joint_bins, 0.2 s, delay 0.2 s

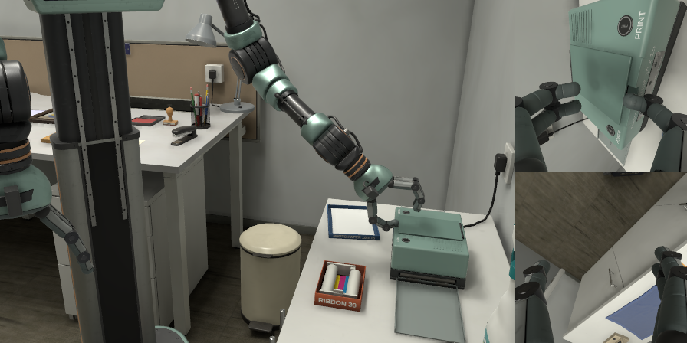R joints 25 0 81 0 -105 -90, 544 -237 253, 0 0 -100, 0 100 0, 126, tips 0 -75 146, 12 74 147, -12 74 147. L joints -8 24 72 -27 -36 73, 456 544 110, 53 54 -66, -47 -47 -75, 47, tips 0 34 130, 12 -30 130, -12 -30 130. Torso joints 894. Camera 1180 -258 607, -81 46 -35, 50 87 0

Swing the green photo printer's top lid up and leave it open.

128 128 128 128 128 128 255 128 128 128 128 128 128 128 128 128 127 123 123 88 131 162 83 128 127 128 128 128 128 128 128 128 128
